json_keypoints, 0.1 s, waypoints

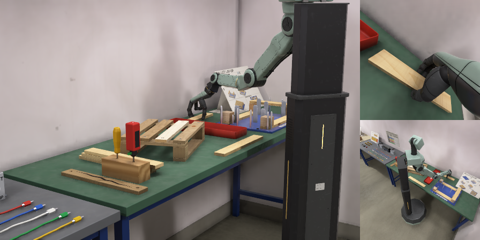R 777 242 869, 1 0 -100, 75 66 0, 55, tips 20 19 149, 31 94 150, 8 92 150, -13 49 80. Base. Camera -2083 1261 1496, 93 -30 -21, -30 -95 0
{"arm": {"points": [775.9, 242.0, 989.0, 748.2, 217.2, 868.8, 804.8, 266.8, 869.1], "thumb": [19.7, 18.5, 148.8], "index": [30.7, 93.9, 150.4], "middle": [7.9, 91.9, 150.0], "ring": [-13.3, 48.8, 79.9]}, "base": [0.0, 0.0, 0.000]}

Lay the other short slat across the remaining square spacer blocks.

{"arm": {"points": [776.0, 242.2, 987.4, 752.1, 220.6, 867.3, 800.8, 263.4, 867.5], "thumb": [19.7, 25.2, 148.7], "index": [30.7, 86.2, 150.3], "middle": [7.9, 91.5, 149.9], "ring": [-13.3, 48.8, 79.2]}}
